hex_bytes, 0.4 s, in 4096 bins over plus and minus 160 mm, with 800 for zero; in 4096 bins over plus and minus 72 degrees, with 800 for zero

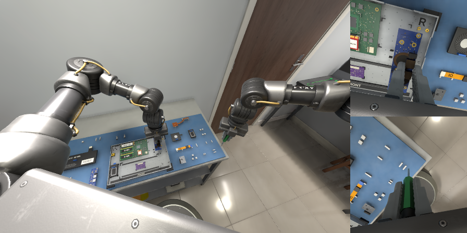R 265 524 324, 0 100 0, 92 0 -39, 16. L -94 581 342, 0 100 1, 97 0 26, 13. Base. Head 14 48. Camera 692, 0 74 67, 100 0 0

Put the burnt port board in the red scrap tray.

800800800800800800FFF7FB7F87F17F87F57FEE71800800800800800
